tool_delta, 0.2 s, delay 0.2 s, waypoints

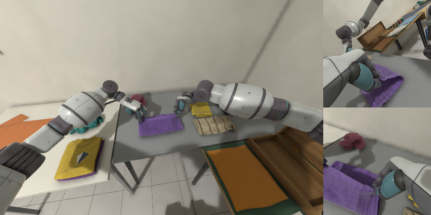R 103 519 513, -28 93 -24, -23 17 96, 0, tips 21 48 154, 30 65 155, 7 60 154. L -137 519 466, 28 96 -7, -92 29 27, 0, tips 19 -49 154, 29 -62 155, 4 -61 154. Base. Head -10 42. Camera 1415, 0 67 74, 100 0 0

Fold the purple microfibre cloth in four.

R493534511500500501500t505537483i499474487m500490494 L473517515505500502501t507463483i499524489m503510495 B500500500 E500500
